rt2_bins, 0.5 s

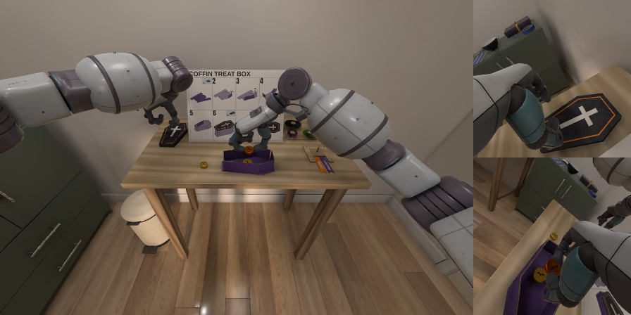R 735 -46 74, 7 1 -100, -1 100 1, 15, tips 24 33 133, 26 82 135, 8 55 84. L 919 309 73, 12 0 -99, -5 -100 0, 22, tips 24 -29 134, 25 -88 135, 9 -54 93. Base. Head 0 40. Camera 256 -1 444, 77 0 -64, 0 -100 0

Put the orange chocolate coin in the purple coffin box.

0 129 128 100 128 128 130 231 128 128 128 128 128 128 128 128 128 128 128 128 128 128 128 208 128 128 128 128 128 128 128 128 128 128 128 128 128 128
